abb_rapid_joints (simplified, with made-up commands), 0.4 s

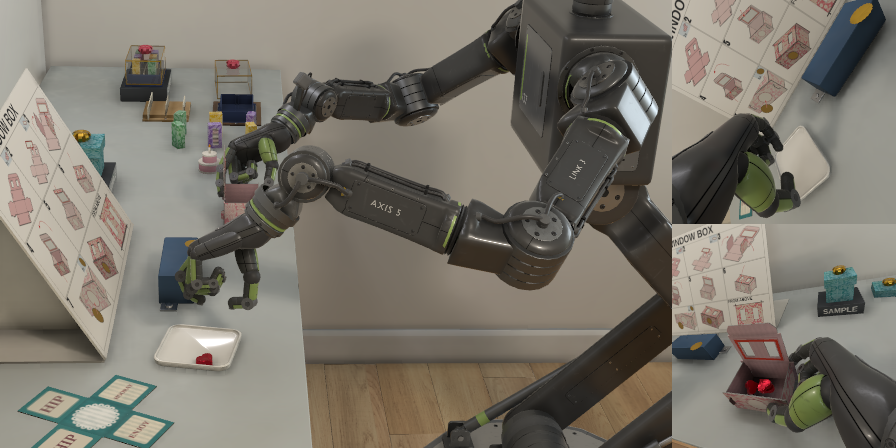R joints 43 33 -49 100 45 -46 72, 562 -30 857, 7 76 -64, 100 -9 1, 31, tips 15 20 124, 15 89 125, 6 45 63, -10 43 56, -22 42 51. L joints 53 53 -38 82 52 -67 -5, 604 416 872, 9 25 -96, -96 28 -2, 17, tips 17 -25 106, 17 -70 108, 7 -43 74, -10 -41 66, -21 -39 59. Torso joints 342. Base. Camera 570 1713 1576, -8 -91 -41, -100 8 4
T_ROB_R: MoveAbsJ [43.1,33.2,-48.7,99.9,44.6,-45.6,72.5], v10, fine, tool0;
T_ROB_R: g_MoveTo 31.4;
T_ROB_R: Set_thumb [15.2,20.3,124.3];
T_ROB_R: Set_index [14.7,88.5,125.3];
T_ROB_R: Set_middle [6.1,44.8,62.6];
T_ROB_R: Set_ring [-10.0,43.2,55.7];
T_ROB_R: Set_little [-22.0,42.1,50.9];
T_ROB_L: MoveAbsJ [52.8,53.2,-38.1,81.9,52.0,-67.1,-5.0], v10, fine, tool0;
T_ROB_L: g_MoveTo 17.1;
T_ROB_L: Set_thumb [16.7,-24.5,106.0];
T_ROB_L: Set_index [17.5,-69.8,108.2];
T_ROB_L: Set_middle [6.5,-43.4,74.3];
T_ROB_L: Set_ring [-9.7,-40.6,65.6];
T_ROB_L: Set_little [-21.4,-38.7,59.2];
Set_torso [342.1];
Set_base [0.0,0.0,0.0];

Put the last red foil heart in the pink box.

T_ROB_R: MoveAbsJ [43.1,33.2,-48.8,99.8,44.7,-45.6,72.5], v10, fine, tool0;
T_ROB_R: g_MoveTo 16.5;
T_ROB_R: Set_thumb [16.0,29.8,122.8];
T_ROB_R: Set_index [15.5,79.1,125.8];
T_ROB_R: Set_middle [6.0,44.9,63.4];
T_ROB_R: Set_ring [-10.1,43.5,55.5];
T_ROB_R: Set_little [-21.6,42.1,51.0];
T_ROB_L: MoveAbsJ [53.9,51.8,-37.2,69.6,51.4,-64.4,-7.2], v200, fine, tool0;
T_ROB_L: Set_thumb [17.1,-24.0,106.5];
T_ROB_L: Set_index [17.4,-70.1,108.2];
T_ROB_L: Set_middle [6.5,-43.4,73.7];
T_ROB_L: Set_ring [-9.8,-40.7,65.4];
T_ROB_L: Set_little [-21.2,-38.8,59.4];
Set_base [0.1,0.0,0.0];
